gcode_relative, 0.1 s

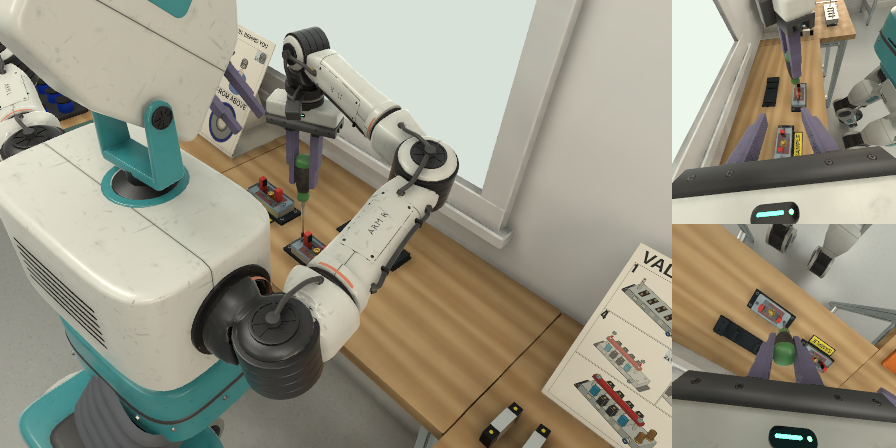R 431 69 192, 0 0 -100, -35 94 0, 29. L 452 243 238, 10 -76 -64, -99 -8 -7, 60. Base. Camera -213 -504 844, 60 45 -66, 64 -77 6

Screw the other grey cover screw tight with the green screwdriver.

T1 G91 G1 X0.2 Y0.1 Z-2.1 A0.0 B0.1 C2.2 S0.0
